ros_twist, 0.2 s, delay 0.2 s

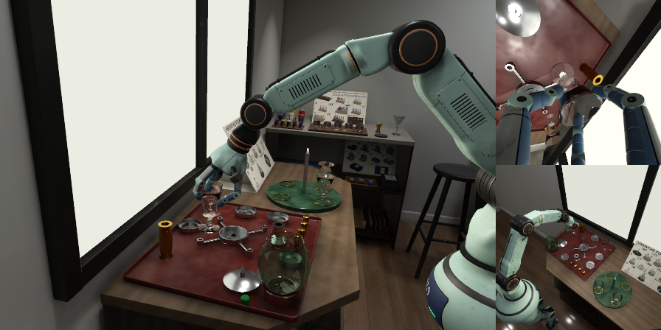R 670 53 201, 45 3 -89, 89 -1 45, 51, tips 0 -33 146, 29 16 146, -30 17 146. Base. Camera 356 852 562, 25 -92 -31, -96 -27 4

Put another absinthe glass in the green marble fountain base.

twist: {linear: {x: -0.101, y: -0.220, z: 0.017}, angular: {x: 0.01, y: 0.08, z: -0.29}}
gripper: {position: 0.036}
thumb: {thumb_x: 0.000, thumb_y: 0.000, thumb_z: 0.000}
index: {index_x: 0.000, index_y: 0.000, index_z: 0.000}
middle: {middle_x: 0.000, middle_y: 0.000, middle_z: 0.000}
cmd_vel: {linear: {x: 0.000, y: 0.000}, angular: {z: 0.00}}
